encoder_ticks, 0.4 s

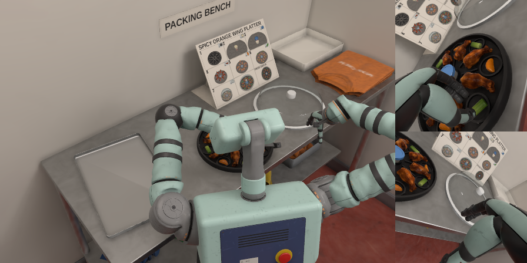R joints 61 140 -29 136 -83 54 -155, 423 -332 142, 0 0 -100, 100 0 0, 81, tips 13 -10 103, 18 89 104, 3 90 105. L joints 130 27 -84 111 110 -106 148, 436 -95 51, -4 0 -100, -100 0 4, 20, tips 12 -23 104, 18 -56 105, 4 -56 105. Torso joints 108. Base. Camera -485 246 1024, 74 -12 -66, -17 -99 -1
2742,3647,1712,3596,1101,2658,286,81,13,-10,103,18,89,104,3,90,105,3531,2350,1089,3312,3296,837,3730,20,12,-23,104,18,-56,105,4,-56,105,108,0,0,2048

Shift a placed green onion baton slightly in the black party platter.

2740,3646,1712,3596,1100,2656,287,81,13,-10,103,18,89,104,3,90,105,3501,2339,1085,3316,3267,831,3742,20,13,-24,104,18,-56,105,4,-56,105,108,0,0,2048
